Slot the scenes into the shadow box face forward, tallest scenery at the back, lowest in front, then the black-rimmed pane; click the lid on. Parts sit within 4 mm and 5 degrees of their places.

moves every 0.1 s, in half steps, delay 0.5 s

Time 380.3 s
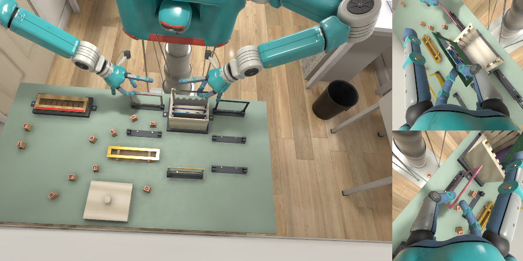C567 R458706376557582497495500400013t500487623i596500609m500513623r404500609e373616392 L520684362441581499503503600000t500505622i586500617m500495622r414500617e615610377

L510536501500500507500e505522497
L507550500500500507500
L507560500
L504556502
L501546502
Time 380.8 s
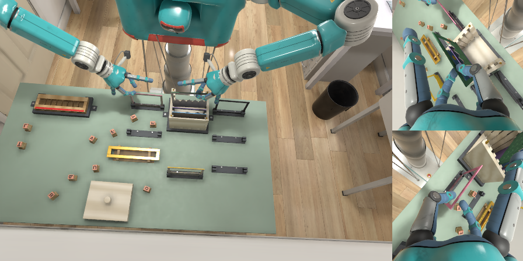C567 R458706376557582497495500400013t500487623i596500609m500513623r404500609e373616392 L520689362440580499503503600000t500505622i586500617m500495622r414500617e614612375

L501532502
L500520500
L500508500
hold
hold
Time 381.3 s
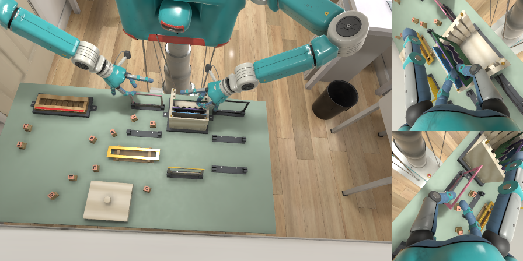C567 R458706376557582497495500400013t500487623i596500609m500513623r404500609e373616392 L521702362437578499503503600000t500505622i586500617m500495622r414500617e615620373

Lt500485490i499500500m500522483r501500500
L500496504t500495497m500508495
L500492504t500501500i501500500m500499500r499500500
L500486504t500502500i500500501m500498500r500500501
L502476499t500503500i499500501m500497500r501500501
L500468488t500504499i501500500m500497499r499500500
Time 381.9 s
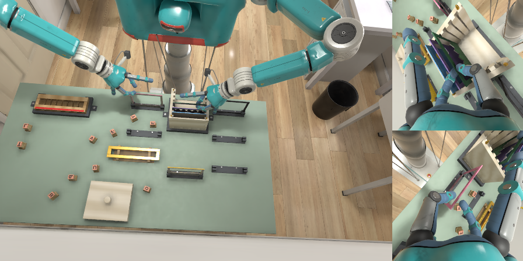C567 R458706376557582497495500400013t500487623i596500609m500513623r404500609e373616392 L521706362437578499503503600000t500505622i586500617m500495622r414500617e614624372

L500468462t500505500i505500496m500495500r495500496
L499472434i510500493r495500497
L500476413t500502501i509500493r491500493
L500482401501502502500t500501501i507500494r492500494
L499486395503502501500m500499500r493500494e478536480
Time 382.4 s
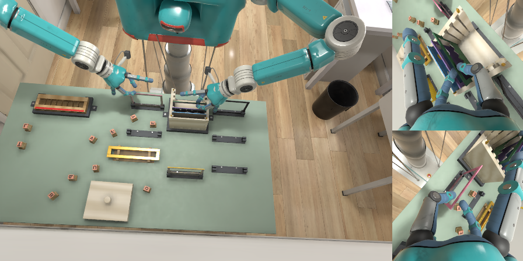C567 R458706376557582497495500400013t500487623i596500609m500513623r404500609e373616392 L521704362437578499503503600002t500508622i585500617m500492623r415500617e614622373

L499492392i503500497
L499498392500502500500
L500504394500502500500r497500498
L500512401502500499500
L501522410r498500498e437540473
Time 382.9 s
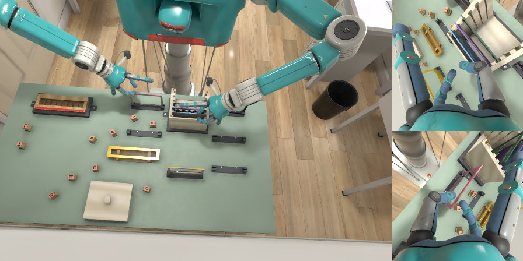C567 R458706376557582497495500400013t500487623i596500609m500513623r404500609e373616392 L522697343437578500503503600011t500513623i593500611m500488623r408500612e614624372

L501526433e445532480
L501528457e460528489
L501522478e475520494
L500514493
L501506497
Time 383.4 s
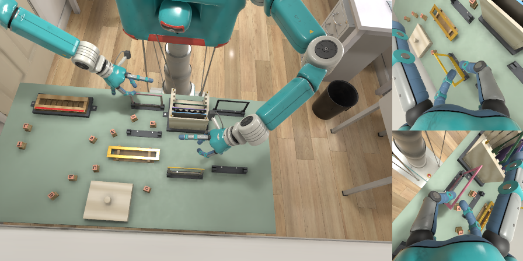C567 R458706376557582497495500400013t500487623i596500609m500513623r404500609e373616392 L522699312437578504505500600012t500513623i596500608m500487623r404500609e598638363

L500504500
hold
hold
hold
L492504495
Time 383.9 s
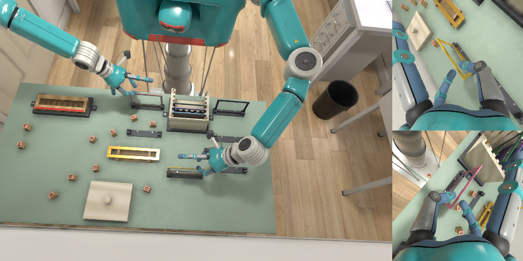C567 R458705376557582497495500400013t500487623i596500609m500513623r404500609e373616392 L522705304438578503505500600012t500513623i596500608m500487623r404500608e591642361

L484512486
L485518488
L491518494
L497514499
L500508500
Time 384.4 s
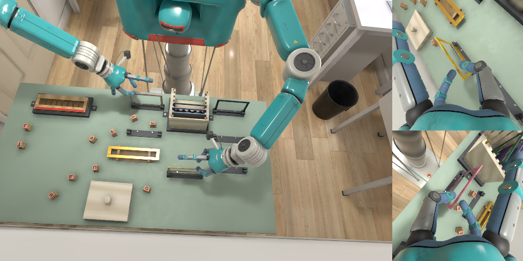C567 R458706376557582497495500400013t500487623i596500609m500513623r404500609e373616392 L522706303438578503504500600012t500513623i596500608m500487623r404500608e591643361

L500504500
hold
L501498502
hold
hold
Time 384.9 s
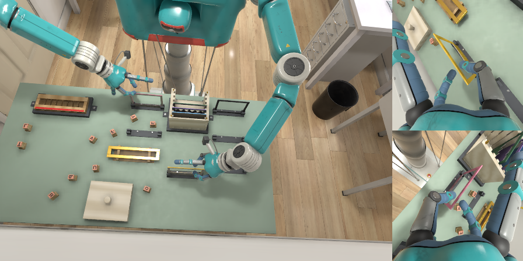C567 R458706376557582497495500400013t500487623i596500609m500513623r404500609e373616392 L519711301438578503504500600012t500513623i596500608m500487623r404500608e585647360

Lt500496500m500504500
Lt500495500m500505500
Lt500495500m500505500
Lt500495500m500505500
Lt500495500m500505500
Lt500495500m500505500
L499498503t500493495i498500502m500512492r502500502
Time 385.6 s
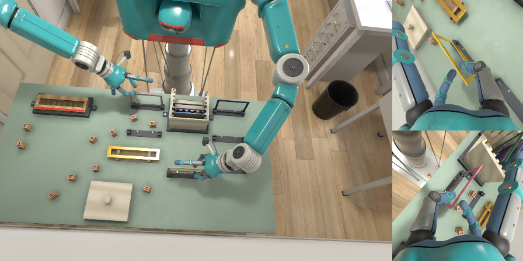C567 R458706376557582497495500400013t500487623i596500609m500513623r404500609e373616392 L519712300438578503504500600007t500510623i596500608m500489623r404500608e584648360

L499498503t500485489i497500503m500523482r505500504
L499496503t500480483i495500504m500530473
L499482503i495500504m500528476r505500504
L501466502t500480485i495500504m500528477r505500504
L501452502i495500504r505500504
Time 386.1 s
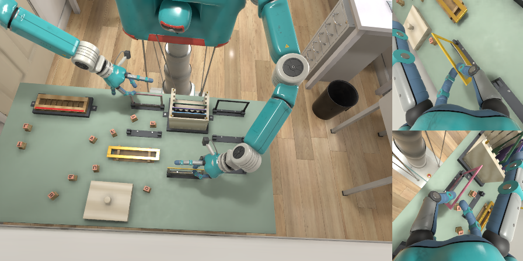C567 R458706376557582497495500400013t500487623i596500609m500513623r404500609e373616392 L519712301438578503504500600000t500505624i596500608m500493624r404500608e585648360

L500440507i494500504r506500504
L500426519i494500504r506500504e529444501
L502420537i494500504r506500504e546438509
L504422556i494500503r506500503e557440516
L505432572i494500503r504500502
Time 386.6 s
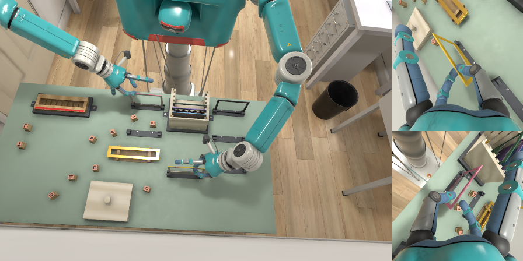C567 R458706376557582497495500400013t500487623i596500609m500513623r404500609e373616392 L519708301438578503504500600000t500504622i590500613m500495622r411500614e586646360

L505442584
L505452591502502499500i495500502r503500501
L504460594e546448533
L504468598r503500501e543450535
L504474601e540464534
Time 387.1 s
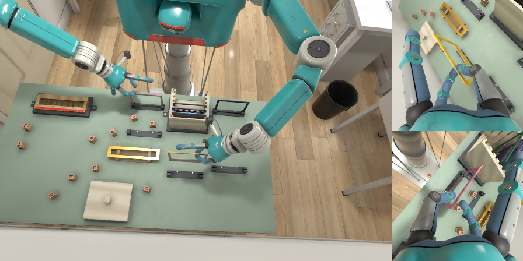C567 R458706376557582497495500400013t500487623i596500609m500513623r404500609e373616392 L519689310438578502504500600000t500504622i581500619m500495622r419500620e596632362

L505482603e538468535
L505490603
L505498600501500497500
L505508591
L503516578
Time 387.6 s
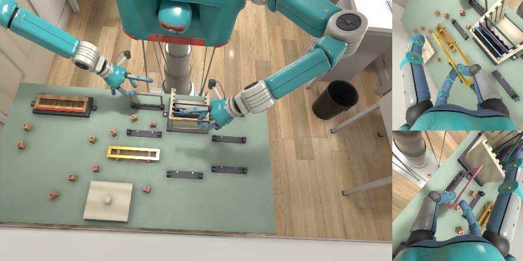C567 R458706376557582497495500400013t500487623i596500609m500513623r404500609e373616392 L520677337438578503505500600000t500504622i576500621m500495622r424500621e613616373

L503522555
L501522532
L501518516
L500512507
L499508503
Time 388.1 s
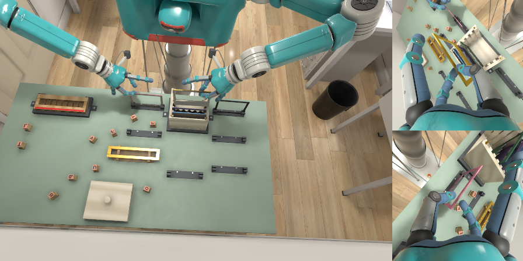C567 R458706376557582497495500400013t500487623i596500609m500513623r404500609e373616392 L521677360439579502504500600000t500504622i575500621m500495622r424500621e618610379

hold
L501500502
L501498502
hold
hold
